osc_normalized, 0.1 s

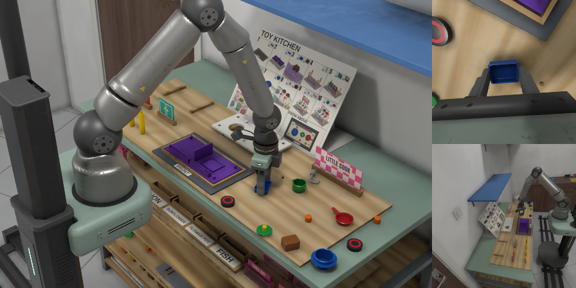R 462 -145 28, 0 0 -100, 86 50 0, 49. Base. Camera -540 -1154 1094, 53 65 -55, 77 -64 0

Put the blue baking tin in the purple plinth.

[-0.012, 0.041, 0.063, 0.000, 0.000, 0.069, 0.29, 0.000, 0.000, 0.000]
